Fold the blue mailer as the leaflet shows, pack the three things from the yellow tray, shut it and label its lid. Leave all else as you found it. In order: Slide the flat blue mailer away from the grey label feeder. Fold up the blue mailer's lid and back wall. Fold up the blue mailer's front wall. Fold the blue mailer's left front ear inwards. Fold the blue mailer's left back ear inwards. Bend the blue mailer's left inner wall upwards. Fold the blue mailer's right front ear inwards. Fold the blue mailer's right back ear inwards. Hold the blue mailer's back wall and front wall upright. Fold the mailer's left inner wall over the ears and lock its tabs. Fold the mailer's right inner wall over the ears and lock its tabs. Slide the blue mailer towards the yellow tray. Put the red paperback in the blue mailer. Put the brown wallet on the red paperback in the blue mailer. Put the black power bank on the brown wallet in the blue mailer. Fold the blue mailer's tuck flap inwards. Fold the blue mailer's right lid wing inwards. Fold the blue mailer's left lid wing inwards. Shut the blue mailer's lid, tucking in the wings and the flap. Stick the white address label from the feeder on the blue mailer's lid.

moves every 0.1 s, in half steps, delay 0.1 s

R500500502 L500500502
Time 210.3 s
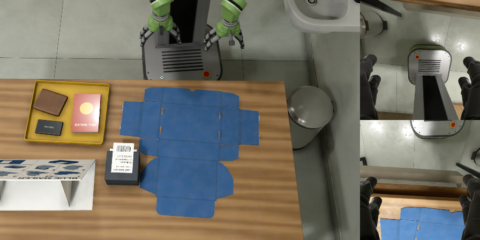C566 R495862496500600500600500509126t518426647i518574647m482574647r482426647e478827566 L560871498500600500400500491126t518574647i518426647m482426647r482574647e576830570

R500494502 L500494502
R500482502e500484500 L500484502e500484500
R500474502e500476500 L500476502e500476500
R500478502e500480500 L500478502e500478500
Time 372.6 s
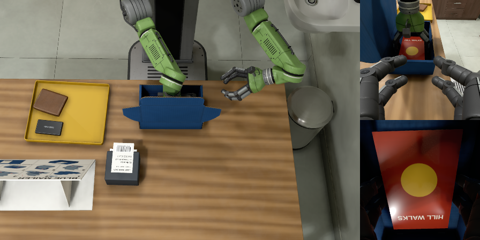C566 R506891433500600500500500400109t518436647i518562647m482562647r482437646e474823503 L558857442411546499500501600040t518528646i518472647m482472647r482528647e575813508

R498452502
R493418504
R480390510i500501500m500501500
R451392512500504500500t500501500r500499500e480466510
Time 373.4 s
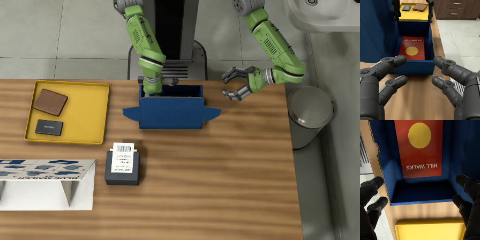C566 R486865435501600498495498400109t518437647i518563647m482563647r482437646e466816508 L558857442411546499500501600040t518528646i518472647m482472647r482528647e575813508

R358498506502512502500
R359500508500512502500
R361506510500512502500
R361512510500512502500
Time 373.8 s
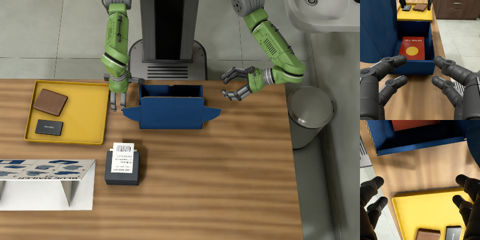C566 R456865436501600499486499401109t518437647i518563647m482563647r482437646e457817512 L557857442411546499500501600040t518528646i518472647m482472647r482528647e575813508

R361516510500512502500
R359518510500512502500e459514488
R359518510500512502500e456516482 Le500502498
R361516510500512502500
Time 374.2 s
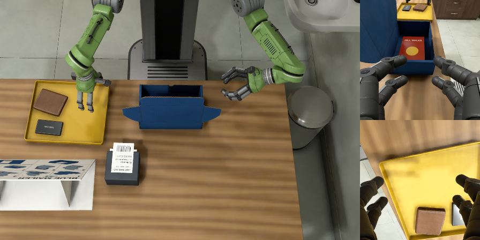C566 R427868437501600500477500403109t518437647i518563647m482563647r482437646e449819511 L557858442412547499500501600040t518528646i518472647m482472647r482528647e575813508

R361514510498512502500
R362516512498512502500
R362516512500510502500
R388512510500508502500
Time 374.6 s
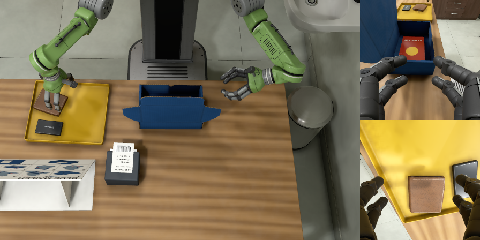C566 R398872439501600500469500405109t518437647i518563647m482563647r482437646e437820506 L557857442411547499500501600040t518528646i518472647m482472647r482528647e574813508

R440506506498506502500
hold
hold
hold
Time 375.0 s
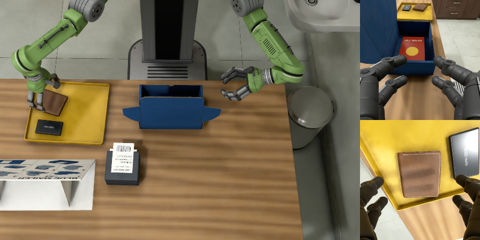C566 R386874440501600500466500406109t518437647i518563647m482563647r482437646e430818503 L557857442412547499500501600040t518528646i518472647m482472647r482528647e574813508

hold
R497542505t500502500i500498500m500499500r500503500
R495580507t500503501i500496501m500497501r500505501
R495578507t500510501i500486502m500487502r500514502
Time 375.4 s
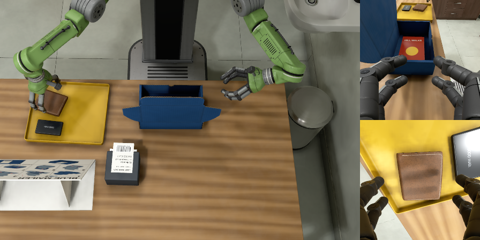C566 R386879440500600500466500406107t518438647i518562647m482562647r482438646e430820504 L557857442411547499500501600040t518528646i518472647m482472647r482528647e575813508

R498552502t500501500i500499500m500499500r500502500
R500534502t500505501i500491501m500491501r500510501
R503522504t500496499i500506498m500505498r500494499
R500510502i500505499
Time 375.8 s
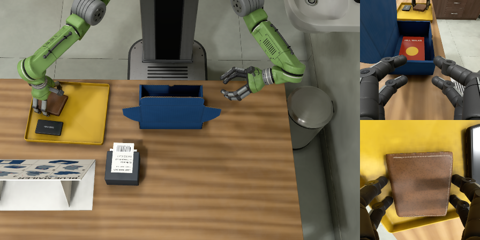C566 R386890441500600500466500406094t518444648i518554648m482554648r482447648e430825504 L557857442412547499500501600040t518528646i518472647m482472647r482528647e574813508

Rr500492499
Rr500495499
Rr500496499
Rt500506500i500498500m500497500r500501500
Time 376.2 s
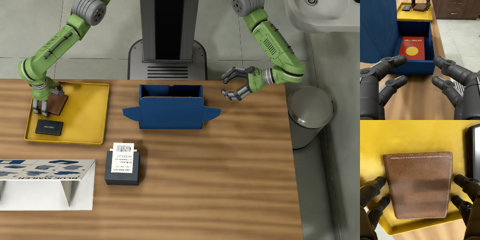C566 R386891441500600500466500406104t518440647i518560647m482560646r482440647e430825504 L557857442411547499500501600040t518528646i518472647m482472647r482528647e575813508

Rt500512500i500492500m500491500r500509500
Rt500512500i500489500m500487500r500513500
Ri500489500m500487500r500513500
Rt500495500i500499500m500498500r500501500
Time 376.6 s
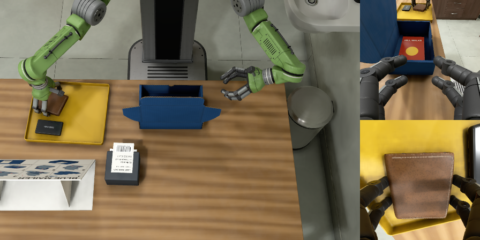C566 R386891441500600500466500406089t518449647i518553647m482553646r482447646e430825504 L557857442411547499500501600040t518528646i518472647m482472647r482528647e575813508

Rt500505501i500486501m500484501r500512501
Rt500518500i500471499m500470498r500528499
Rt500526498i500460494m500460493r500541494
R501498504i500463494m500461493r500541494
R501486504m500463494
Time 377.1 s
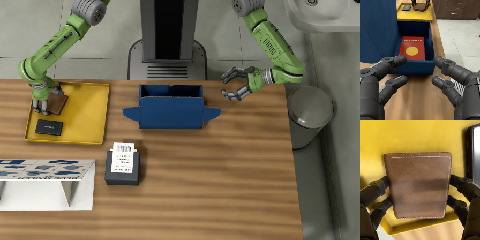C566 R386891441500600499466499406083t518449647i518548647m482548647r482449646e430825504 L557857442411547499500501600040t518528646i518472647m482472647r482528647e575813508

R502464502
R506422501e502478498
R518390500500498500500e505470497
R558404496500490500500
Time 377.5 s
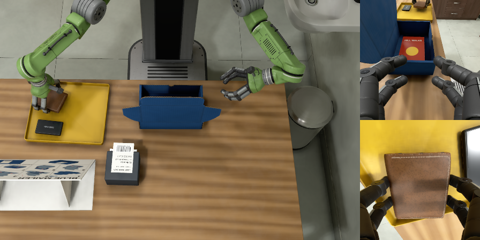C566 R386883441500600499466499406081t518450647i518548647m482547647r482450647e431823505 L557857442412547499500501600040t518528646i518472647m482472647r482528647e575813508

R600440492500484500500
R627472491502482500500
R635484489502482500500
R636490489502480498500
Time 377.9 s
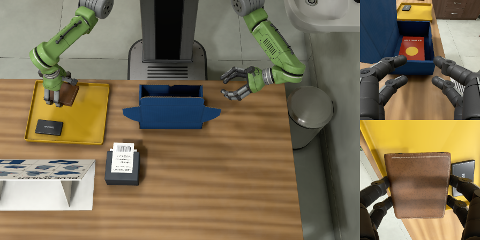C566 R404869439499600499475499403081t518450647i518548647m482547647r482450647e439820508 L557857442411547499500501600040t518528646i518472647m482472647r482528647e575813508

R635490489502480498500
R635492489502482498500
R635494491500484498500
R635494493500486498500e537498501
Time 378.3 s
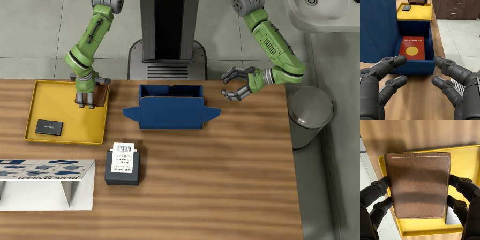C566 R430867437499600499487499401081t518450647i518548647m482547647r482450647e450819511 L557857442411547499500501600040t518528646i518472647m482472647r482528647e575813508

R636496495e536500495
R636498497500494498500
R636498497
R636498497500496498500
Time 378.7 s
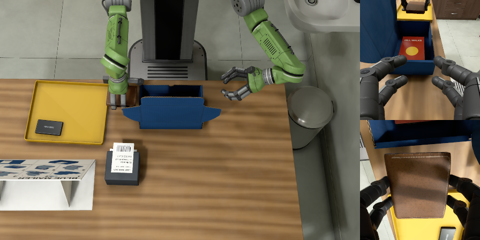C566 R458866435499600499495499400081t518450647i518548647m482547647r482450647e458818511 L557857442411547499500501600040t518528646i518472647m482472647r482528647e575813508

R636498499
R636500499501496496500
R630508498
R601544496500498498500
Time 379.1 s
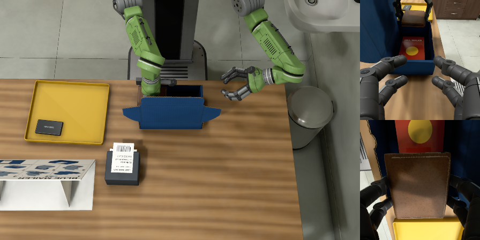C566 R491866434499600500499500400081t518450647i518548647m482547647r482450647e467815507 L557857442412547499500501600040t518528646i518472647m482472647r482528647e575813508

R564582493
R530584496
R508564498e502536500 Le502498498
R498546502
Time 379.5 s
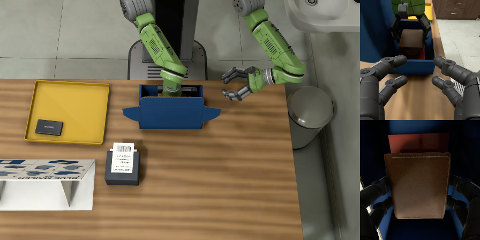C566 R506880433499600501499501400081t518450647i518548647m482547647r482450647e474818502 L558858442411546499500501600040t518528646i518472647m482472647r482528647e574813508

R496532503
R498514502
R500504502
hold
